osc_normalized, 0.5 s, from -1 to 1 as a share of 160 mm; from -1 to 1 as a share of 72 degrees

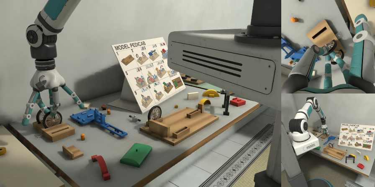R 530 447 71, 0 0 -100, 93 37 0, 3, tips 0 -10 145, 99 -32 140, 6 8 146, -5 8 146, -97 -32 141. Base. Camera -289 478 388, 87 -38 -31, -40 -92 0

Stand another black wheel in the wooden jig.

[-0.065, -0.313, 0.370, -0.003, 0.014, -0.007, 0.76, 0.000, 0.000, 0.000, -0.044, 0.014, 0.022, 0.006, 0.000, 0.000, 0.000, 0.000, 0.000, 0.006, 0.005, 0.004, 0.000, 0.000, 0.000]
